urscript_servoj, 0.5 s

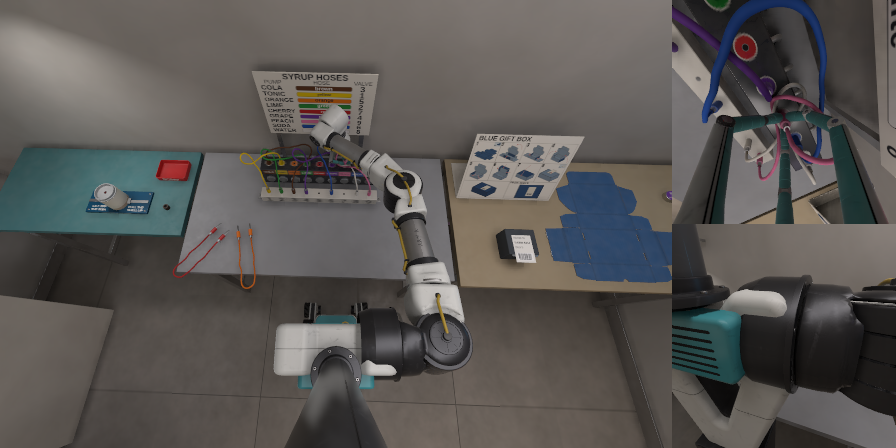R joints 79 2 -96 47 76 -80 106, 739 -38 133, 10 -15 -98, 54 -83 18, 8, tips 0 -8 197, 8 4 199, -10 8 199. Torso joints 520. Base. Head 0 68. Camera 28 -3 1170, 37 0 -93, 0 -100 0
servoj([1.3834, 0.0307, -1.6785, 0.8285, 1.3297, -1.4025, 1.8436])
rq_move(244)
set_thumb([0.000, -0.008, 0.197])
set_index([0.008, 0.004, 0.199])
set_middle([-0.010, 0.008, 0.199])
set_torso([0.520])
set_base([0.000, 0.000, 0.0000])
set_head([0.0011, 1.1860])

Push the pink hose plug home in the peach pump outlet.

servoj([1.3878, 0.0316, -1.6902, 0.8271, 1.3478, -1.3998, 1.8406])
rq_move(182)
set_thumb([0.000, 0.022, 0.184])
set_index([-0.032, -0.018, 0.175])
set_middle([0.030, -0.018, 0.175])
set_torso([0.519])
set_base([0.000, 0.000, 0.0001])
